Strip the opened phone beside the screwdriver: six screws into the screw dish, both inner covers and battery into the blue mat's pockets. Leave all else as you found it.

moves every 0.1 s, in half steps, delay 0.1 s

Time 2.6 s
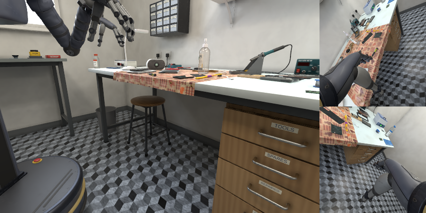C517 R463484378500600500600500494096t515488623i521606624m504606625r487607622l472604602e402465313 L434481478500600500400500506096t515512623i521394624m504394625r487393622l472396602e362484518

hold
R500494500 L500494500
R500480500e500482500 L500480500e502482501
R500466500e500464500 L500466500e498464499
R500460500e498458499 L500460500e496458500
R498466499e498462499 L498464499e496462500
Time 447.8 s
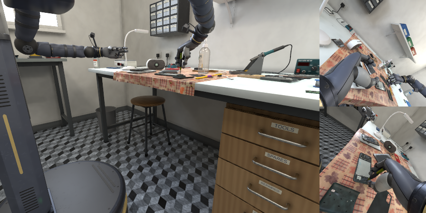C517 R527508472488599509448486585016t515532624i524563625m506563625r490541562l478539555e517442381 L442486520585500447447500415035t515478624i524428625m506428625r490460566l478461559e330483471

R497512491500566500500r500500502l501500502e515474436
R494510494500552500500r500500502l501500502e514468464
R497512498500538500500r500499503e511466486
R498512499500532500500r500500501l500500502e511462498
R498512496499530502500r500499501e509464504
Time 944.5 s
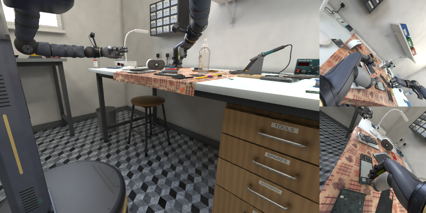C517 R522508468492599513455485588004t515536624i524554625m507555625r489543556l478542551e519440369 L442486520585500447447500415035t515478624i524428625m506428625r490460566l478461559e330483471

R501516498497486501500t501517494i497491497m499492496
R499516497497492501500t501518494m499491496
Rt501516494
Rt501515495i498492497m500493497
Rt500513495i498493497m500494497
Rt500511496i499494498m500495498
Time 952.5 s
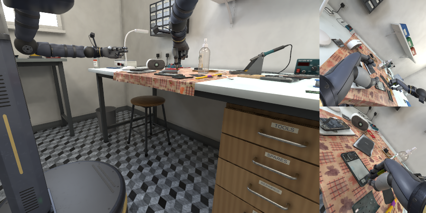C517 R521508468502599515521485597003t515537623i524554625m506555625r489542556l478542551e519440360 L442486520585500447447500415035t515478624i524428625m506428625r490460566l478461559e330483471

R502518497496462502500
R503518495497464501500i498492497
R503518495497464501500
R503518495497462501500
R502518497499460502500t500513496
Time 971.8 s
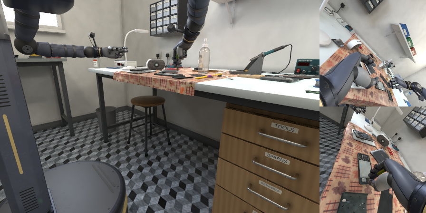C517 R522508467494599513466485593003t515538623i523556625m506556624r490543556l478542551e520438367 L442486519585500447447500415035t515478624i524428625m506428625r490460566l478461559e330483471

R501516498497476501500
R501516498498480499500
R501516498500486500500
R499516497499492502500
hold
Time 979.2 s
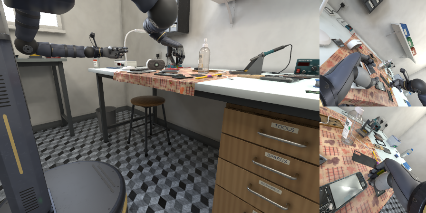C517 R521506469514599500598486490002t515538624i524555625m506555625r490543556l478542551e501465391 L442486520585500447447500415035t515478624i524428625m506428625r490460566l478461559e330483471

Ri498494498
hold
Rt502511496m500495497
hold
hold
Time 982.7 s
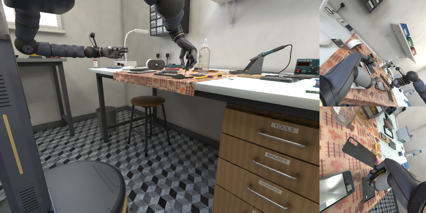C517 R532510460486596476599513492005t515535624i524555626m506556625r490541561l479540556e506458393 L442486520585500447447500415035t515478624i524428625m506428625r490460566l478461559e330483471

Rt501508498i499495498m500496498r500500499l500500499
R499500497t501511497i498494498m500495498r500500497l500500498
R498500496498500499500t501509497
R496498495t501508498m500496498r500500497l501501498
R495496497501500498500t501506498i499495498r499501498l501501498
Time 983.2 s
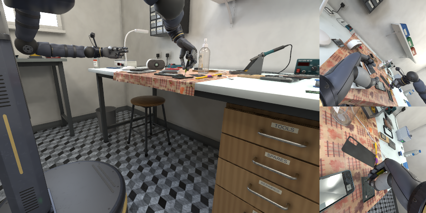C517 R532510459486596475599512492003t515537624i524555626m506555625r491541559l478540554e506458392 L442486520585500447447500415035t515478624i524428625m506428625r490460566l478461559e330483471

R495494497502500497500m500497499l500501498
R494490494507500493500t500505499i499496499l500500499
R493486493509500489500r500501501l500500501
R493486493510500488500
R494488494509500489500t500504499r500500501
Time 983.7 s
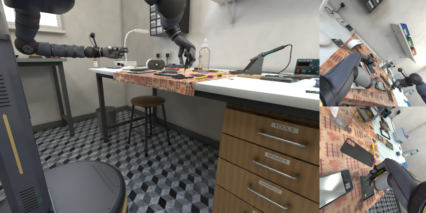C517 R530507458493598480600506493004t515536625i524555626m506555626r490542558l478541553e506459389 L442486520585500447447500415035t515478624i524428625m506428625r490460566l478461559e330483471

R496494495t500503499i499497499m500498499r500499501l501499501
R498498499501502498500r500499502l501499502
Rt500502499r500499503
Rm500499499l500499502
Ri500498499r500500502l500499502
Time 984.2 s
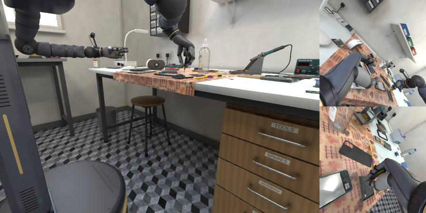C517 R530506457497599484600502492005t515535624i524555626m506555626r490541561l479540555e506460386 L442486520585500447447500415035t515478624i524428625m506428625r490460566l478461559e330483471

R500498500r500500502
Rt500504499i499497499m500498499r500500501
Rt501507498i498495498m500496498r500500499l500501499
Rt501509498r500500497l501501498
hold
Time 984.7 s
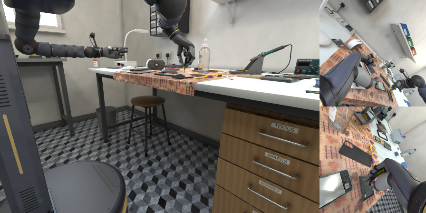C517 R530506457497599484600502492004t515536624i524555626m506555625r490541562l478540556e506460386 L442486520585500447447500415035t515478624i524428625m506428625r490460566l478461559e330483471

Rr500500497l501501498
Rt501507498r500501497l500500498
Rt501505499i499496499m500497499l500500498
Rt501504499r500501499l500500499
R499498502t500502499i499497499m500498499r500500501l500500501
R492492512503496499500r500500503l500500502
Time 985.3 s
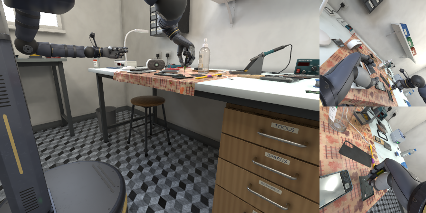C517 R530506457497599484600502492004t515536625i524555626m506556625r490541558l479540553e506460386 L442486520585500447447500415035t515478624i524428625m506428625r490460566l478461559e330483471

R485486524505494496500t500502499l500499503
R475488539506492494500r500500503
R468496550507490493500t501506499i499496499m500497499
R464500555507488493500t501508498i499495499r500500499l501501499e486500536
R463500557509488494500t501509497i499495498m500496498r500500497l501501498e486498536
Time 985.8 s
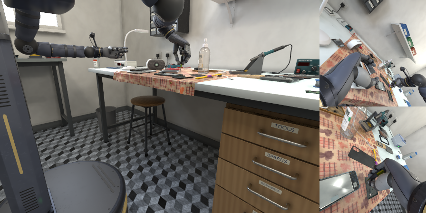C517 R525504466501599488600499498005t515536624i524555626m506555625r490541562l478539556e504460391 L442486520585500447447500415035t515478624i524428625m506428625r490460566l478461559e330483471

R465500558509488494500t500506498m500497498e483500537
R466500557509488494500t500504499m500497499r499501498l500500498
R463498557510488492500i499497499m500498499r499500500l500500499
R464500555510490492500t501506499i499496499m500497499
R464500555509490494500
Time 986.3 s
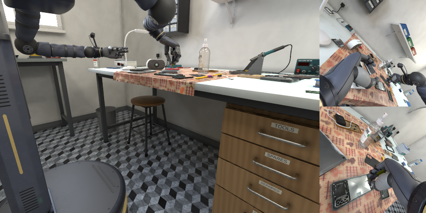C517 R515504482509600496599492509004t515536624i524555626m506555625r490542559l479540553e499460401 L442486520585500447447500415035t515478624i524428625m506428625r490460566l478461559e330483471

R465500554507488493500t501505499i499496499l500500501
R474504540506490494500t500503499i499497499m500498499r500500501
R484510525505494496500l501500502e490498515
R494516510t500502499r500500502
R499516502r500500502l501499502
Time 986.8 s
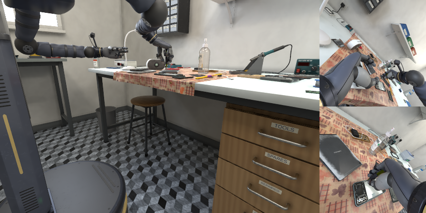C517 R508505495514599504597485517004t515536625i524555626m506555626r490541560l478540555e494461409 L442486520585500447447500415035t515478624i524428625m506428625r490460566l478461559e330483471

Ri499498499m501499499r500500502
R500502500t500502499l500499502
Rr500500501
Rt501505499i499496499m500497499
Rt501509498i499494498m499495498r500500499l500501498
Rt501512496i498493497m499494497r500500497l501501498
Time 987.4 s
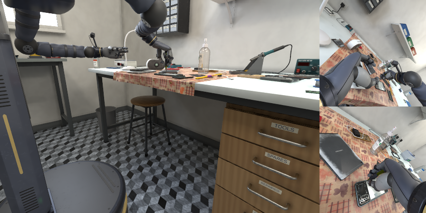C517 R507507495515599504597485517005t515535624i524555626m507556625r490541563l478539557e493461409 L442486520585500447447500415035t515478624i524428625m506428625r490460566l478461559e330483471

Rt501509497i498494498m500495498l501501498
Rt501507498i498496499m500497499r500500497l501501498
Rr500501497l500500498
Rt501506498l500500498
Rt500505499m500497499r500501499l500500499
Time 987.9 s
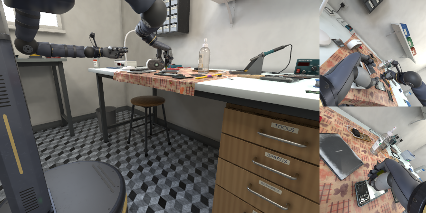C517 R507507495515599504597485517004t515536624i524555626m506555626r490541559l479541554e493461409 L442486520585500447447500415035t515478624i524428625m506428625r490460566l478461559e330483471

Rt500504499i500496498m500498499r500500501
Rt500503499i500497499r500500502l500500502
Rr500499503
Rt500502499m500499499r500499503l501499503
R500500500500502500500t500503499
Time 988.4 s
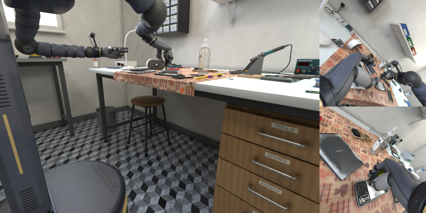C517 R507507495515599504597485517004t515536624i525555626m506555626r490542560l478540555e493461409 L442486520585500447447500415035t515478624i524428625m506428625r490460566l478461559e330483471

R498500499500508500500t501504499m500498499
R496500500500516500500t501507498i498496498m500497498
R497500501500516500500t501509498i498495498m500496498r500501498l500501498
R500502500501510498500r500500497
Rt501511497i499494498m500495498r500500497l500500498
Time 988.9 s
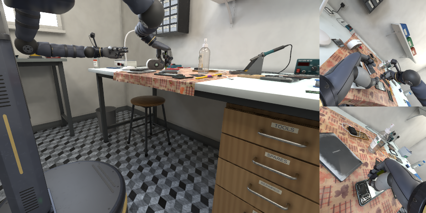C517 R507507495515599503599485509004t515536624i524555626m506555625r490541562l479540556e491461412 L442486520585500447447500415035t515478624i524428625m506428625r490460566l478461559e330483471

Rt501509497r500501497l500501498
Rt501507497i499495498m500496498r500501497l500501498
Rt501506499m500497499
Rt500504499i499497499r499500500
Rt501508498i498496499m500496499
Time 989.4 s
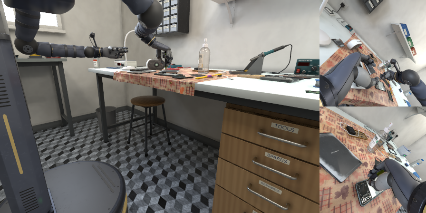C517 R507508495515599503599484507004t515536624i525555626m506555625r490542557l478541552e490461412 L442486520585500447447500415035t515478624i524428625m506428625r490460566l478461559e330483471

Rt501507498m500497499
Rt500505499i499496499r500500501l501500501
Rt500504499m500498499l501499501
Rt500503499i499497499r500500502l501499502
Rt500503499r500499503l500499502
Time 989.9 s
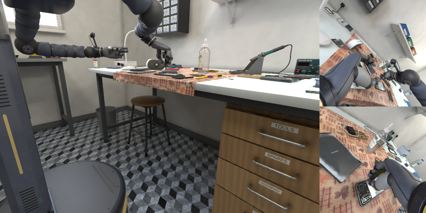C517 R507508495515599503599484507004t515536625i524555626m506555626r490542558l479541553e490461412 L442486520585500447447500415035t515478624i524428625m506428625r490460566l478461559e330483471

Rt500502499m500499499l500499502
R498500499r500499503l500499502
Rl501500502
Rt500503499r500500502
Rt501506499i499496499m500497499r500501500
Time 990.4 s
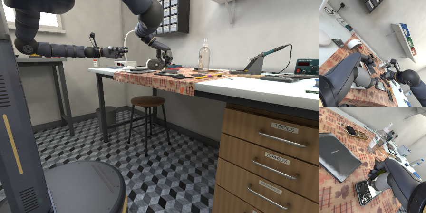C517 R507508495515599503599484507005t515535624i524555626m506555625r490540563l479539557e490461412 L442486520585500447447500415035t515478624i524428625m506428625r490460566l478461559e330483471

R500502500t501507498i499496498r500501498l500500499
R500504500r500500497l500500498
Rt501505499r500500497
Ri499496499l500501498
Rt501507498m500497498
Rr500501499
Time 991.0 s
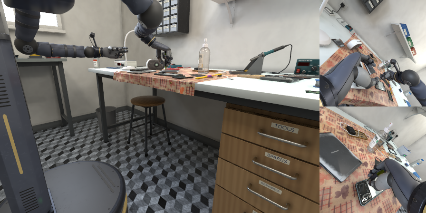C517 R507508495516599503599484507004t515536625i524555626m506555625r490541560l478540554e490462412 L442486520585500447447500415035t515478624i524428625m506428625r490460566l478461559e330483471

Rt500505499m500498499
Rt500504499l501500500
Rr500500501
Rt500503499i499497499l501499501
Rm500498500r500499502l500499502
Rt500502499r500499502
Rr500499502l500500502
Ri500498499m501499499r500500502
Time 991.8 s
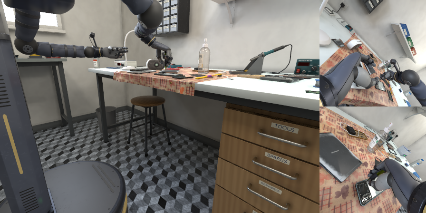C517 R507508495516599503599484507005t515535624i524555626m506555626r490541561l478540556e490462412 L442486520585500447447500415035t515478624i524428625m506428625r490460566l478461559e330483471

Rt501504499i499497499
Rt501505499i499496499m500498499
Rt501508498i499495498m500496498r500500498l501500498
Rt501509498i499494498m500495498r500500497
Rt501508498i499495498m500496498l501501498
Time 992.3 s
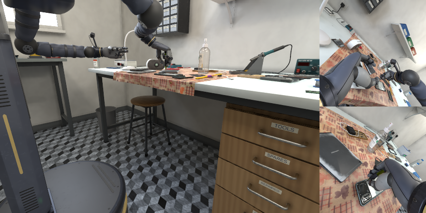C517 R507508495516599503599484507004t515536624i524554626m506555625r490541562l479540556e490462412 L442486520585500447447500415035t515478624i524428625m506428625r490460566l478461559e330483471

Rr500500497l500500498
Rt500505499i498497499m500498499r500501498l500501498
R500500500t500504499
R500498500t500503499i499497499r500500501l500500501
R500498500i499497499m500498500r500500502
R502498501t500502499m500499500r500499503l500499502
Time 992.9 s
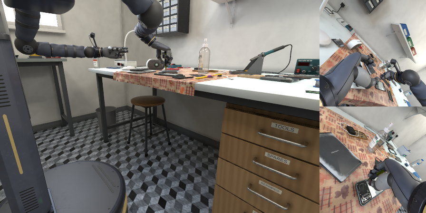C517 R507508495515599503599484507005t515536625i524555626m506556625r490541559l479541554e490462412 L442486520585500447447500415035t515478624i524428625m506428625r490460566l478461559e330483471

Ri499498499l501499502
Rr500500502l501499502
R500502500t500504499i499497499m500498499
R498504499t501507498i499495498m500497498
R498504499t501509497m500496498r499501498l500501498
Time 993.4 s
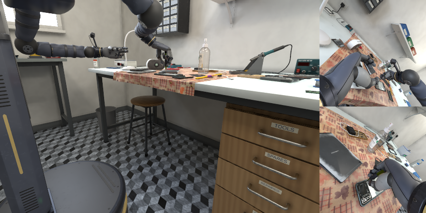C517 R507508495515599503599484507005t515535624i524555626m506555626r490541562l479539557e490461412 L442486520585500447447500415035t515478624i524428625m506428625r490460566l478461559e330483471

hold
Rt501510497i498494498m499495498r500500497
Rt501512497i498493498m499494498r500501497l500501498
Rt501513496i498492497m500494497l500501498
Rt501512496r500501497l500501498
Rt501509497i499494498m500496498l500501498
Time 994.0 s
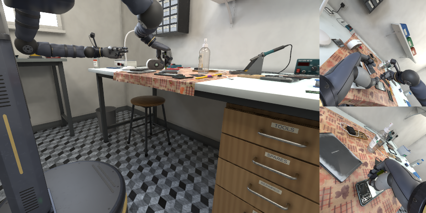C517 R507508495516599503599484507003t515537624i524555626m506555625r490542558l478541553e490462412 L442486520585500447447500415035t515478624i524428625m506428625r490460566l478461559e330483471

Rt501506498i499496499m500497499
Rt500505499
Ri498497499m500498499r500500501l501499501
Rt500504499r500499502l501499502
Rt500503499i499497499r500499503l501499503
Rm500498499r500499503l500499503
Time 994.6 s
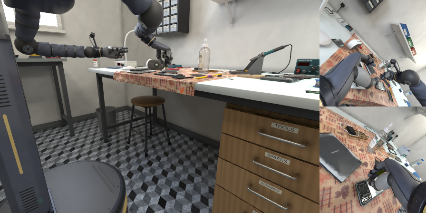C517 R507508495516599503599484507004t515536625i524555626m506555625r490542558l479541552e490462412 L442486520585500447447500415035t515478624i524428625m506428625r490460566l478461559e330483471

Rt500502499i499497499r500499503
Rt500503499l500499502
R500500500t501504499
R500498500t501507498i499495498m500497499l501500500
Rt501508498m500496499r500501498l500501498
R501498498l501501498
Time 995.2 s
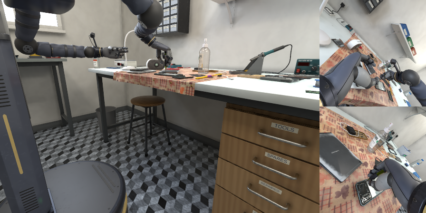C517 R507508495515599503599484507004t515536624i524555626m506555625r490541562l479540556e490462412 L442486520585500447447500415035t515478624i524428625m506428625r490460566l478461559e330483471

Rr500500497l500501498
Rt501507498m500497498r499501498l500501498
R500502500t500505499i499497499m500498499l500500499
R500504500t500504499r500500501
R500504500l501499502
Rt500503499m500499499r500499502
